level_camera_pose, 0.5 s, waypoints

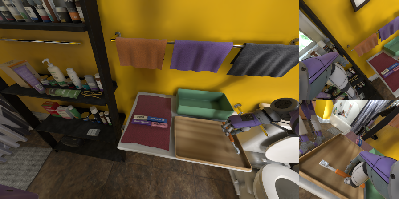R 413 486 247, 0 100 0, -98 0 19, 10, tips 14 33 124, 24 56 126, 6 58 125, -10 42 56. L -270 -5 262, 0 100 0, -16 0 -99, 96, tips 15 12 123, 21 -106 124, 4 -106 125, -13 -107 122. Base. Head 9 45. Camera 533, 0 70 71, 100 0 0
R603622312500600500402500519010t500500500i500500500m500500500r500500500 L433499316500600500484500401096t500500500i500500500m500500500r500500500 B500500500 E500500

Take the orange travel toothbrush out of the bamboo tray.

R570614318493600506426491566000t501512497i499493497m500496498r500499500 L432499316 E501500
